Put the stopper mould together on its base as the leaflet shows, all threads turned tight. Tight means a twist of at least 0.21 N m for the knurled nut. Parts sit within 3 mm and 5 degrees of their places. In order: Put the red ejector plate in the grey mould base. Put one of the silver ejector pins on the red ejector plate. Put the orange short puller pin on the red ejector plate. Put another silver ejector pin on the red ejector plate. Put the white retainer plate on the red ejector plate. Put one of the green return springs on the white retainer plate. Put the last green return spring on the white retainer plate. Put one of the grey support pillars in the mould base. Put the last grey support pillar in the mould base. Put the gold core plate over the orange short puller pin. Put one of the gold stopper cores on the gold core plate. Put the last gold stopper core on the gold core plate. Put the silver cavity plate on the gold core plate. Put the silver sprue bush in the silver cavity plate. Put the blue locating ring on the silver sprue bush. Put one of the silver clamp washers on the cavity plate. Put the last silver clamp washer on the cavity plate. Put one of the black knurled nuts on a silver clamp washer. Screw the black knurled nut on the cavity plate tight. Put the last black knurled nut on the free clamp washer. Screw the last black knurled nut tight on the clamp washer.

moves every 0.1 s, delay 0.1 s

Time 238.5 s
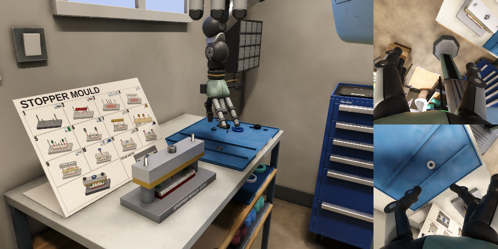C519 R530575490502600498534497406059t500460645i523602629m500537646r477602630e573461533 L511493347500600499516501599126t500576645i523426647m500426647r477426647e543407280

R525510545501511500500e544507514
R525510545501511500500e542503511
R525510545501511501500e540501508
R526510545501511501500e537501505
R525509544500511501500e533500503
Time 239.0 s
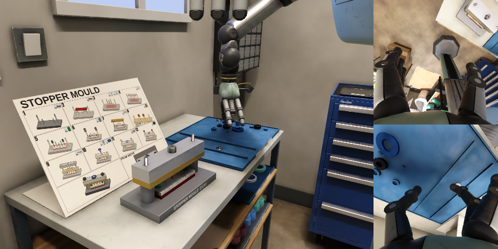C519 R544581515501600499513499401059t500460645i523602629m500537646r477602630e597463538 L511493347500600499516501599126t500576645i523426647m500426647r477426647e543407280

R525510544500511500500e531500501
R524510544501511500500
R523511540501510500500
R519512534500509501500
R514513523500506501500
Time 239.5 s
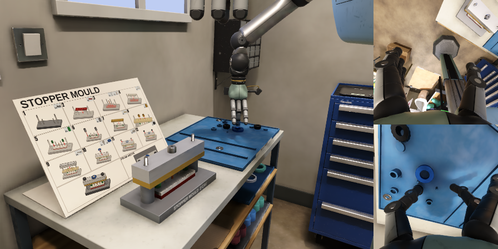C519 R556587538501600498493498400059t500460645i523602629m500537646r477602630e610463539 L511493347500600499516501599126t500576645i523426647m500426647r477426647e543406280

R508514512501503500500
R503512504
R501508500
R501504499
hold
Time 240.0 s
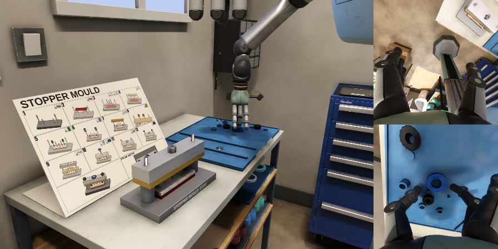C519 R558593542501600499491499400059t500460645i523602629m500537646r477602630e607464539 L510493347500600499516501599126t500576645i523426647m500426647r477426647e543406280

hold
hold
hold
hold
R500499497
hold
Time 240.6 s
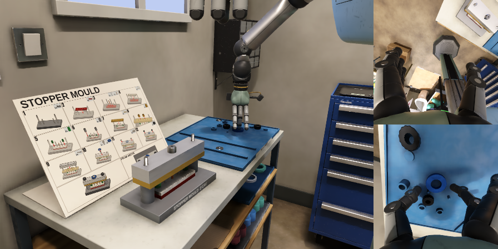C519 R558593541501600499491499400059t500460645i523602629m500537646r477602630e607465539 L510493347500600499516501599126t500576645i523426647m500426647r477426647e543406280

R500499498
hold
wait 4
R501503499500501500500
R501507500499501500500
R501509500
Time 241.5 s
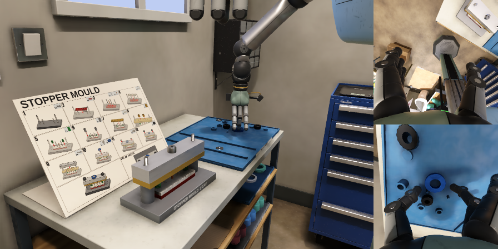C519 R558595541501600499490499401059t500460645i523602629m500537646r477602630e606465539 L511493347500600499516501599126t500576645i523426647m500426647r477426647e543406280

R501508499
R501505498
R501502499
hold
hold
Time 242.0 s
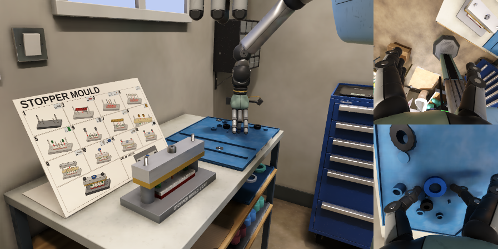C519 R558598541501600498490498401059t500460644i523602629m500537646r477602630e604466539 L511493347500600499516501599126t500576645i523426647m500426647r477426647e543406280

Rt500500501
hold
Rt500502500m500498500
Rt500505500m500495500
hold
Rm500495500
Rt500505500m500495500
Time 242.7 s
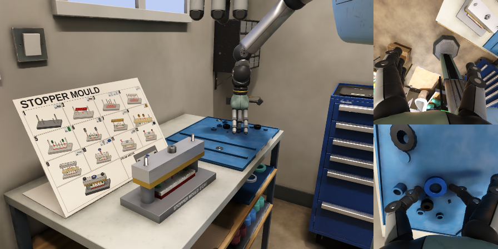C519 R558598541501600499490499401054t500462645i523602629m500533646r477602630e604466539 L511493347500600499516501599126t500576645i523426647m500426647r477426647e543406280

Rm500495500
Rt500505500m500495500
Rm500495500
Rm500501500
Rm500501500
Rt500505500
Rt500504500i500499501m500493499
Rt500508499i500496504m500487497r500497502
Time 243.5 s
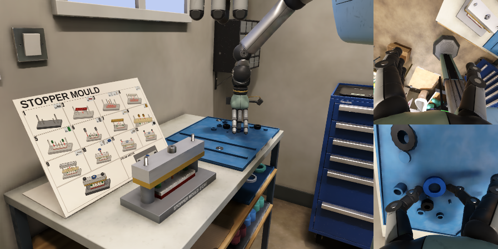C519 R558598541501600499490499401050t500463645i523602629m500530647r477602630e604466539 L511493347500600499516501599126t500576645i523426647m500426647r477426647e543406280

Rt500512498i500494505m500482495r500494505
Ri500494505r500494505
Rt500513498i500494505m500484496r500494505
Ri500494505r500494505
Rt500512498i500493505r500493505
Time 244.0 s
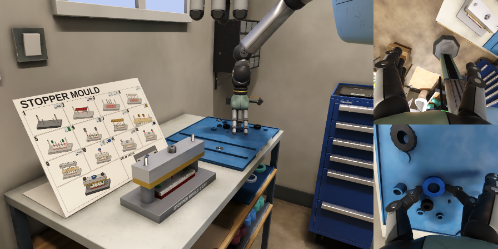C519 R559598541501600499490499401045t500464645i523596635m500526646r477595636e604466539 L511493347500600499516501599126t500576645i523426647m500426647r477426647e543406280

Rr500494504
hold
Ri500496502r500496502
R500500499i500496503r500496502
R500493499i500495503r500496502
R500484498i500497502r500495502
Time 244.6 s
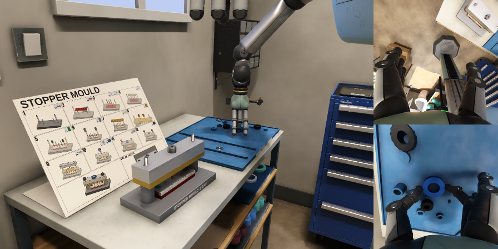C519 R559597541501600499490499401044t500464645i523587641m500526646r477585642e605466539 L511493347500600499516501599126t500576645i523426647m500426647r477426647e543406280

R498471496i500501499r500495502
R495461492500498500500i500501499r500495502
R486459482500495500500
R478464471500492500500i500498501r500497501
R470476464500490500500i500497502
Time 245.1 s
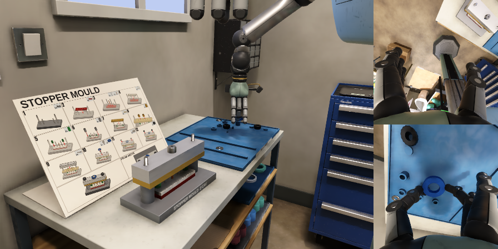C519 R554580536500600498495498400044t500464645i523585642m500526646r477579644e611462539 L511492347500600499516501599126t500576645i523426647m500426647r477426647e543406280

R466486460501489500500
R465490458501489500500
R465491458500489500500i500500499
R467491457500489500500
R467490457500488500500i500500499
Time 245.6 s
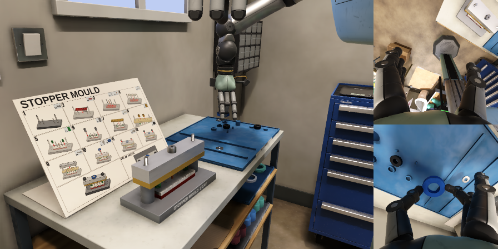C519 R534573514500600499516499401044t500464645i523582644m500526646r477577645e591464538 L510493347500600499516501599126t500576645i523426647m500426647r477426647e543406280

R468490456500488500500i500496502e452501488
R469490455500489500500e453497486
R471491454500489501500
R472491453500488500500
R475490453500488500500
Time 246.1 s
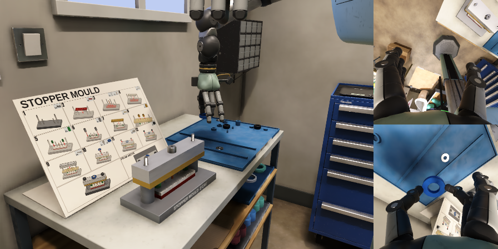C519 R516568490500600500537500407044t500464645i523578645m500526646r477577645e565464529 L510493347500600499516501599126t500576645i523426647m500426647r477426647e543407280

R476490452500488500500
R479491451500488500500
R480490449500488500500e460498468
R483491449500489500500e461495465
R485491448500489500500e463491462
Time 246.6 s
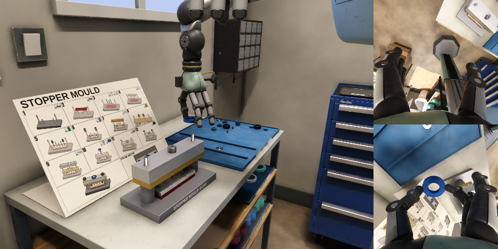C519 R503563463501600500558500418044t500464645i523578645m500526646r477577645e543463513 L510493347500600499516501599126t500576645i523426647m500426647r477426647e543406280

R488491448500489500500e464488459
R489490447500488501500e469488458
R491491447500488500500
R490490448499489500500
R492495454499490500500e480491457 Le498500502
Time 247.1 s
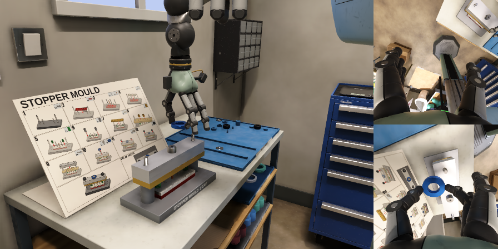C519 R495559434501600501574500433044t500464645i523578645m500526646r477577645e527459491 L510493346500600499516501599126t500576645i523426647m500426647r477426647e543406280

R493498462500492500500e484490460
R496505475500495500500e489499473
R499512488499497500500
R500511496
R501507501
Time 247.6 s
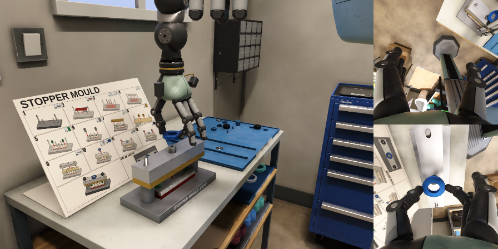C519 R492562419501600500581499442044t500464645i523578645m500526646r477577645e521458478 L510493346500600499516501599126t500576645i523426647m500426647r477426647e543406280

R501502501500500501500
hold
hold
hold
hold
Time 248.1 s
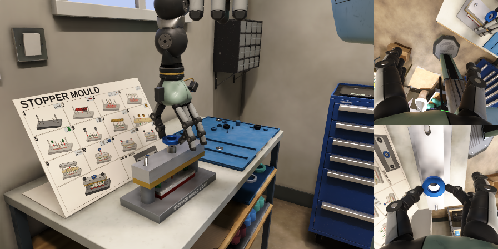C519 R492563419501600500581500442044t500464645i523578645m500526646r477577645e521459478 L510493346500600499516501599126t500576645i523426647m500426647r477426647e543406280

hold
R501499503
R502499504
hold
hold
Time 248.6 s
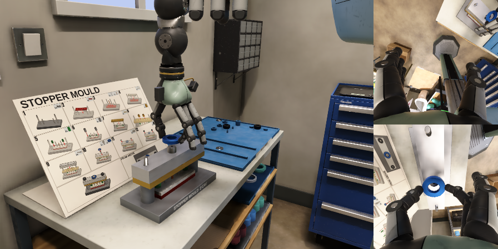C519 R492563420501600500581500442044t500464645i523578645m500526646r477577645e522459478 L510493346500600499516501599126t500576645i523426647m500426647r477426647e543406280

hold
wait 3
R501505500
R501509500500500501500
R501509500
R501508500
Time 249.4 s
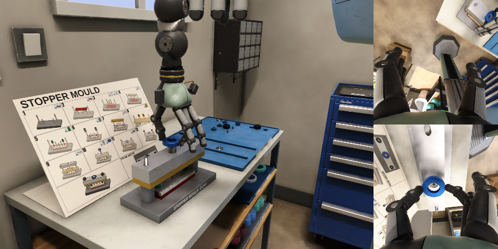C519 R492565420500600500581500442044t500464645i523578645m500526646r477577645e521461478 L510493346500600499516501599126t500576645i523426647m500426647r477426647e543406280

R501508501
R501508501
R501506501
R501504500
hold
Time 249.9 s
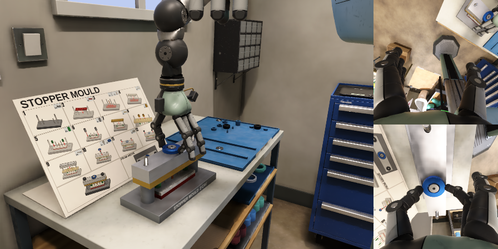C519 R492570420500600500581500442044t500464645i523578645m500526646r477577645e521463477 L510493346500600499516501599126t500576645i523426647m500426647r477426647e543406280

R502500501
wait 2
Rt500509499m500488497
Rt500503500m500496499
Rt500499500m500501500
hold
Rt500499500
Rt500499500m500501500
Rt500497500i500503499m500504500r500503499
Rt500493500i500510495m500510500r500510495
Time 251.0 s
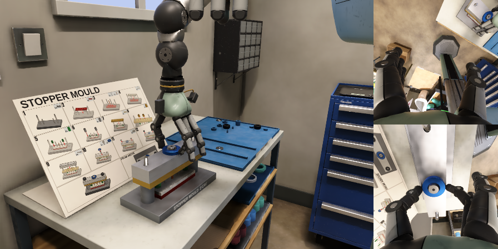C519 R492570420500600500581500442049t500462645i523578645m500529647r477577645e521463477 L510493346500600499516501599126t500576645i523426647m500426647r477426647e543406280

Rt500494500i500514492r500514492
Rt500497500i500516489r500514492
Rt500501500i500514490r500511493
Rt500502500i500510492m500501500r500509494
Rt500503500i500506495r500508494
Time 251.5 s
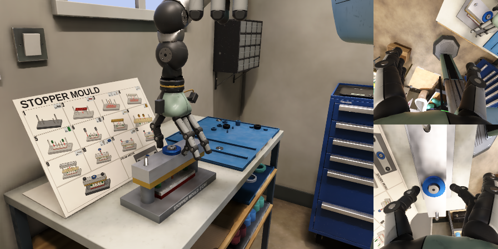C519 R492570420500600500581500442063t500458645i523599633m500538646r477595635e521463477 L510493346500600499516501599126t500576645i523426647m500426647r477426647e543406280

R501495501r500507495
R501491501i500504496
R501491500
R501494500
R501496501r500501499
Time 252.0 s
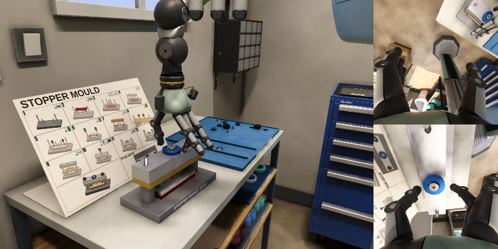C519 R492568419500600500581500442061t500460645i523600632m500538646r477602630e521462477 L510493346500600499516501599126t500576645i523426647m500426647r477426647e543406280

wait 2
Rr500502498
hold
Rt500495502m500505502
Rt500484503m500517503
Rt500474502m500528501
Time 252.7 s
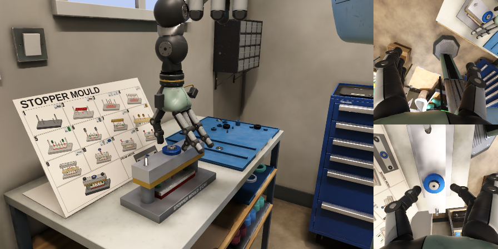C519 R492567420500600500581500442066t500457646i523600632m500541648r477601631e521461478 L510493346500600499516501599126t500576645i523426647m500426647r477426647e543406280

Rt500472499m500529498
Rm500520497
hold
Rt500494498
hold
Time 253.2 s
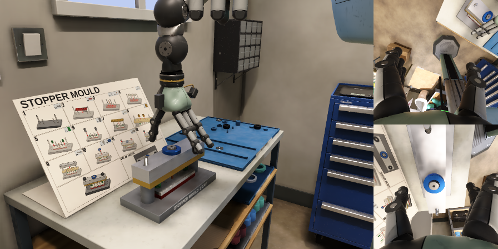C519 R492567420500600500581500442126t500428646i523600632m500573647r477601631e521461478 L510493346500600499516501599126t500576645i523426647m500426647r477426647e543406280

R502498501t500499499i500503497m500499500r500502498
R502492501t500504499m500495500
R502485503t500507500m500492500
R506480510500499500500t500509500i500503497m500490500r500502498
R512479519500498500500t500510500m500490500
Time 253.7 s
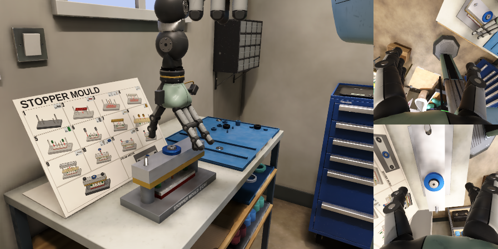C519 R492563420500600500581500442118t500432645i523599632m500567647r477600631e522458480 L510493346500600499516501599126t500576645i523426647m500426647r477426647e543406280

R517490529500497500500t500509500m500490500e510488528
R521506537500496500500t500507499m500489499
R522515540500496500500t500506499m500489499
R524518542500495499500t500506500m500489500
R524518543500495500500t500507500m500490497
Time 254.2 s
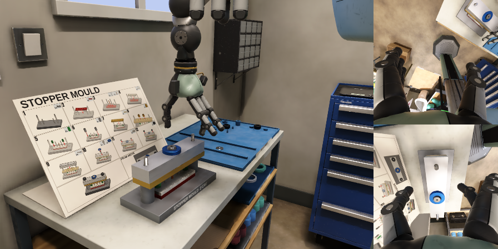C519 R502563438500600501585500447089t500443645i523599633m500550646r477600632e531457498 L511493346500600499516501599126t500576645i523426647m500426647r477426647e543406280

R524519541500496500500t500508500m500489492
R524519541500496500500t500509500m500489488
R524518542500496500500t500509497m500490488e527505531
R524518542500496500500t500509494m500490492e527504527
R524518542500495500500t500509491m500497496
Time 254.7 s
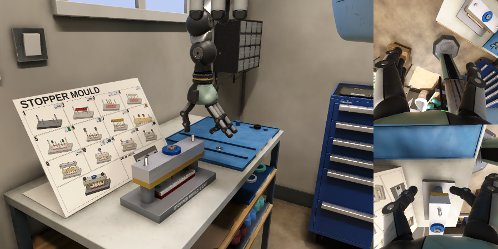C519 R516574461500600500589500455060t500454644i523599633m500532633r477600632e546461516 L511493346500600499516501599126t500576645i523426647m500426647r477426647e543406279

R523518542500495500500t500509488m500498498e534511527
R524519542500496500500t500509489m500498500e537515525
R523520541500496500500t500509492m500498500e536512522
R522522538500496500500t500501503i500503497m500496499r500502498e534513518
R517526529501497500500t500495504i500504496m500499500e524516511
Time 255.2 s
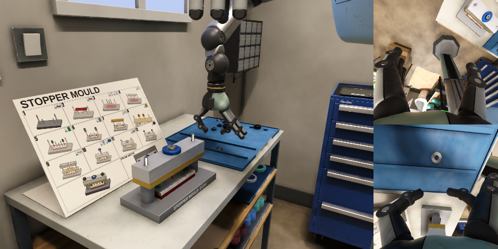C519 R528585483501600500593499463041t500469629i523599633m500528631r477600632e566467529 L511493347500600499516501599126t500576645i523426647m500426647r477426647e543406280

R511528519t500498499
R505524509500499501500t500503496r500503497
R502518503t500504497i500504496
R501510500t500503499
R502506499m500499499
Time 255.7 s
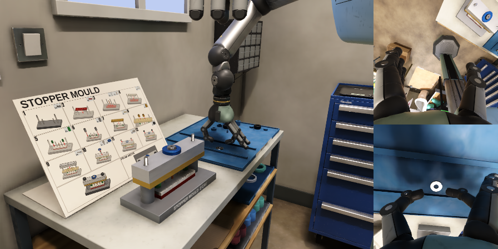C519 R532598491501600500594500465040t500469629i523598633m500527631r477599632e569473530 L510493347500600499516501599126t500576645i523426647m500426647r477426647e543406280

Rt500502500m500501500
Ri500504496m500501500
hold
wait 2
Ri500504496
R500499498
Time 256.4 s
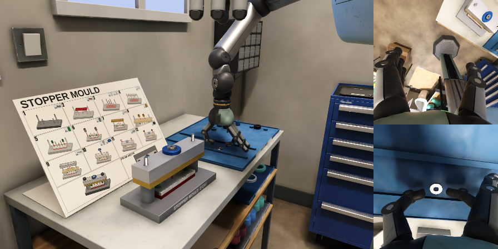C519 R533599491500600500594500465039t500471629i523598633m500527630r477599632e569474530 L510493347500600499516501599126t500576645i523426647m500426647r477426647e543406280

hold
hold
Ri500504496
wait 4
Ri500504497
hold
hold
R501504499i500504496
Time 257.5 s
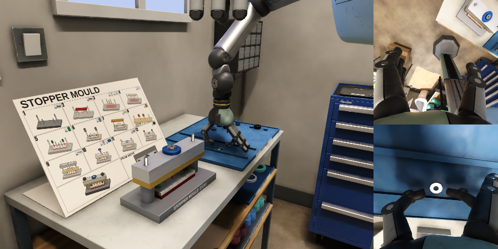C519 R532599490500600500594500465039t500471629i523599632m500527630r477599632e568474529 L510493347500600499516501599126t500576645i523426647m500426647r477426647e543406280

R502508498
R502507499i500504497
R501504500i500503498
R501502499i500503497
Rr500506495
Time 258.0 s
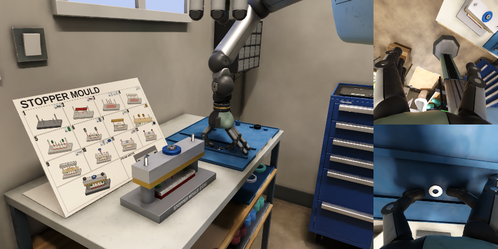C519 R533602490500600500594500465039t500471629i523602630m500527630r477599632e567475529 L510493347500600499516501599126t500576645i523426647m500426647r477426647e543406280

Ri500502498r500506494
hold
Rt500502500i500502498m500498501r500502498
Rt500505500m500495500r500501499
hold
R501500500500501500500m500495500
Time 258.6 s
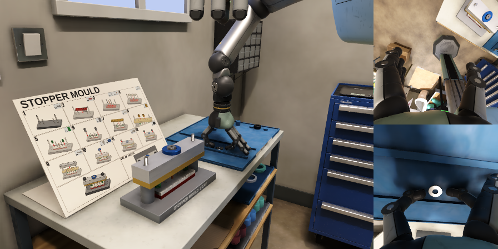C519 R533602490500600500594500465034t500473629i523600631m500525630r477601631e567475529 L511493347500600499516501599126t500576645i523426647m500426647r477426647e543406280

R501500500t500503500m500495500
Rm500495500
Rt500503500m500495500
Rt500504500m500495500
Rm500495500
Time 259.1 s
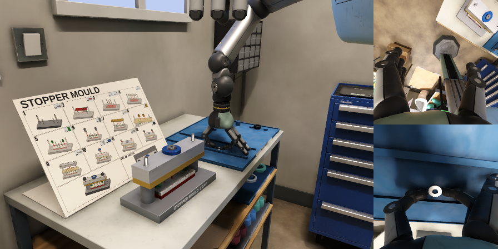C519 R533602490500600500593500464024t500476629i523600631m500518630r477601631e567475529 L510493346500600499516501599126t500576645i523426647m500426647r477426647e543406280

Rt500500499m500499500
Rt500501498i500501499m500497498r500501499
Rt500503498i500498502m500495497r500498502
Ri500495504r500495504
Rt500504499i500494505r500494505
Ri500493505r500493505
hold
Ri500494505r500494505
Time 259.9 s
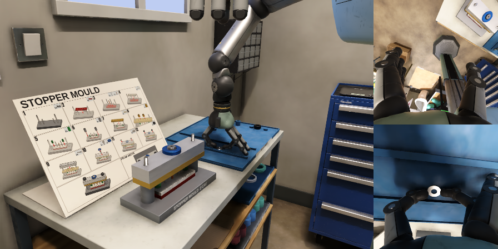C519 R533602490502600500593498464021t500477629i523597634m500516630r477597634e567475528 L511493346500600499516501599126t500576645i523426647m500426647r477426647e543406280

R499500500
R499497500
R499494500
R499491500
R501490500
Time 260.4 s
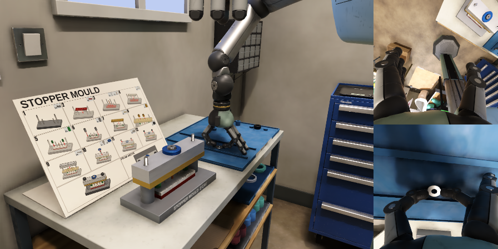C519 R533600490501600500593499464021t500477629i523593638m500516630r477592638e568474529 L510493347500600499516501599126t500576645i523426647m500426647r477426647e543406280

R502489500
R502487499
R500479498
R498470496
R495460490e499482502
